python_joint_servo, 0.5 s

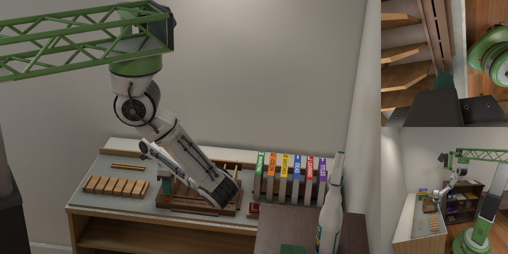R joints 32 40 -127 125 31 -97 144, 517 248 77, 0 0 -100, -59 -81 0, 2. Torso joints 590. Base. Camera -151 -1291 1260, 39 79 -48, 89 -45 0
arm.servo_j([0.556, 0.702, -2.219, 2.188, 0.548, -1.696, 2.505])
arm.gripper.move(0.002)
torso.move(0.590)
base.move(0.000, 0.000, 0.000)

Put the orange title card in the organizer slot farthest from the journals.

arm.servo_j([0.556, 0.704, -2.223, 2.183, 0.546, -1.688, 2.496])
arm.gripper.move(0.017)
